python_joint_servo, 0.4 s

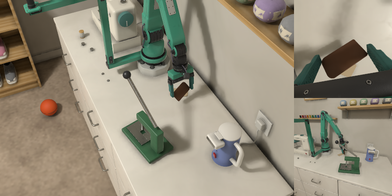R joints -2 1 145 22 -2, 295 9 78, 20 1 -98, 7 -100 1, 96. Camera 1250 -574 1232, -63 26 -73, 41 91 -3
arm.servo_j([-0.031, 0.022, 2.526, 0.391, -0.042])
arm.gripper.move(0.096)

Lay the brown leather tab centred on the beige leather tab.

arm.servo_j([-0.128, 0.065, 2.533, 0.438, 0.001])
arm.gripper.move(0.093)
